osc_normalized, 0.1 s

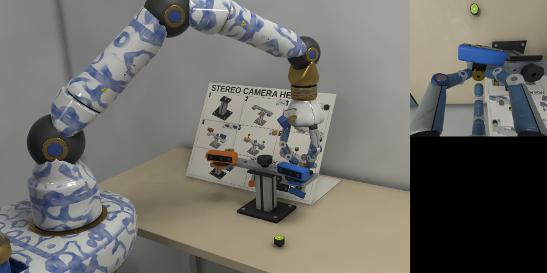R 511 -313 161, -1 -1 -100, 53 84 -1, 27, tips 0 -21 147, 18 11 147, -18 11 146. Base. Camera -533 -855 603, 74 60 -30, 61 -79 -7

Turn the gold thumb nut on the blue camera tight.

[0.000, 0.000, 0.000, 0.000, 0.003, 0.007, 0.62, 0.000, 0.000, 0.000, 0.000, 0.000, 0.000, 0.000, 0.000, 0.000, 0.000, 0.000, 0.000]
